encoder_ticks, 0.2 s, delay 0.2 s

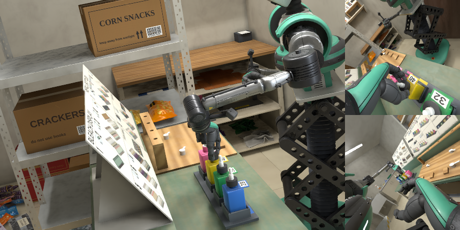R joints -27 12 -2 139 95 -80 14, 197 -6 183, -59 80 -1, 81 59 -1, 51, tips 15 14 124, 24 80 126, 6 80 125, -10 40 66, -21 39 60. L joints 89 88 -91 73 127 -95 -114, 366 524 130, 4 -1 -100, 11 99 0, 24, tips 16 -26 124, 24 -64 125, 6 -65 125, -10 -43 56, -22 -42 51. Torso joints 256. Base. Camera 200 1676 707, 22 -91 -34, -97 -17 -17
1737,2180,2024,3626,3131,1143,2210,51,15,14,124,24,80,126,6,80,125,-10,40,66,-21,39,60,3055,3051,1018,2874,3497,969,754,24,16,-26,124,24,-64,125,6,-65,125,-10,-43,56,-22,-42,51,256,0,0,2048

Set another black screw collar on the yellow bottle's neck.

1737,2180,2023,3627,3130,1144,2210,51,15,13,124,24,80,126,6,79,125,-10,40,66,-21,39,60,3050,3068,1020,2890,3506,994,783,28,15,-24,125,24,-67,125,6,-66,125,-10,-43,56,-21,-42,51,256,0,0,2048
